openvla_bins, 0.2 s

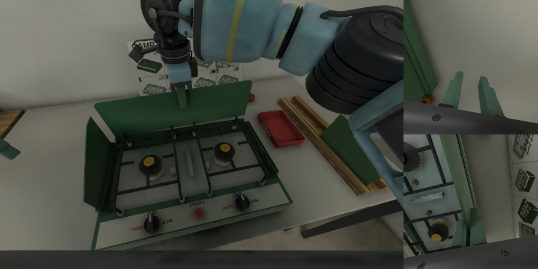R -53 -90 432, 3 65 76, -21 -74 64, 2. L -409 34 318, 1 65 76, -98 -16 14, 26. Base. Head 0 49. Camera 1319, 0 -65 -76

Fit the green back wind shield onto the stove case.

129 129 130 128 128 128 0 128 128 128 128 128 128 61 128 128 128 128 128
